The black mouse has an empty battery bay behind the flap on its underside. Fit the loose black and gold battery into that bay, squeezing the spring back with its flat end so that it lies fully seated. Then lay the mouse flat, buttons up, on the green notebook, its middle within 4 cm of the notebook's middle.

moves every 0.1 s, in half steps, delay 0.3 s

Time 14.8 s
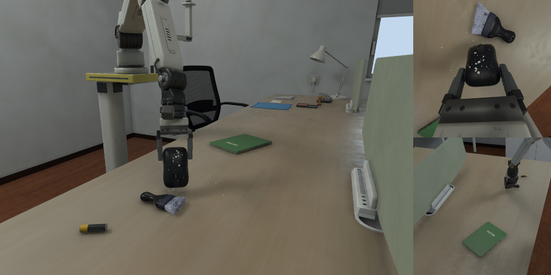C516 R480562406506595469401501483063

R494500504498468500500
R496500504498466500500
R494498502498466498500
R494498502500466498500
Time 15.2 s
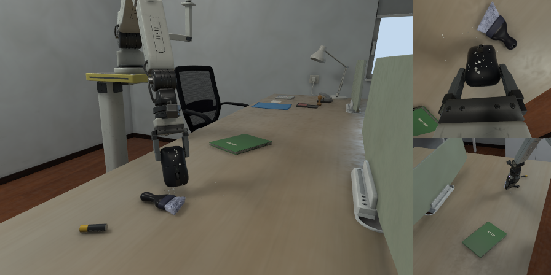C516 R479561407514594470409501459063

R494500504498464498500
R494500506498460498500
R492500506498458500500
R490498506498450498500
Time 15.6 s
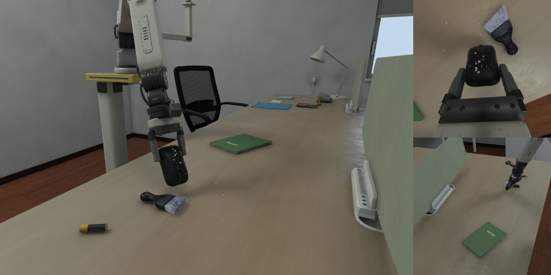C516 R478561408522594473421501439063

R488498508498440498500
R486498508498432496500
R484500509498430496500
R484500511500430496500
